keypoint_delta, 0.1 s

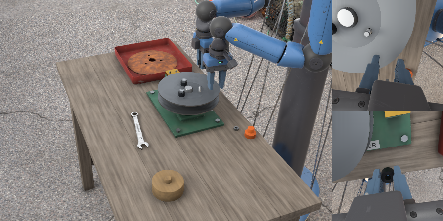R 149 856 1507, -1 100 0, -39 0 92, 23. L 183 833 1315, -1 100 0, 97 0 26, 30. Base. Camera 994, 0 58 81, 100 -1 0

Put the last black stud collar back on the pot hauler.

R494477459491500521509501480 L536519474494500517512500481 B500500500
